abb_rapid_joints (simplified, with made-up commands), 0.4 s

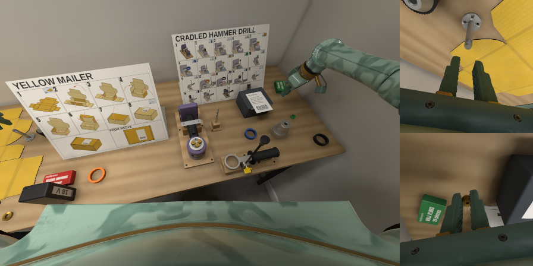R joints 81 44 -92 54 114 -75 -1, 607 -396 83, 19 10 -98, -51 86 -1, 12. L joints 68 80 -83 57 102 -56 38, 430 741 104, 32 28 -91, -67 74 -1, 20. Torso joints 395. Base. Camera 115 -1 556, 51 -1 -86, -1 -100 0
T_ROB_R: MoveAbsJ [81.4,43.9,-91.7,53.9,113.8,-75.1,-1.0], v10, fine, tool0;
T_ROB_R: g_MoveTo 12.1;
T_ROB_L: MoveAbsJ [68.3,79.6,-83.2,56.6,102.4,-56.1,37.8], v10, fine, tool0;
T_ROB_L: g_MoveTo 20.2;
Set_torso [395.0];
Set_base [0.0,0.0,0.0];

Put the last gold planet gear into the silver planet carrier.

T_ROB_R: MoveAbsJ [84.3,47.4,-90.6,64.9,116.7,-81.8,-8.5], v150, fine, tool0;
T_ROB_R: g_MoveTo 0.1;
T_ROB_L: MoveAbsJ [68.3,79.6,-83.3,56.6,102.3,-56.0,37.8], v10, fine, tool0;
Set_base [0.1,-0.2,0.0];
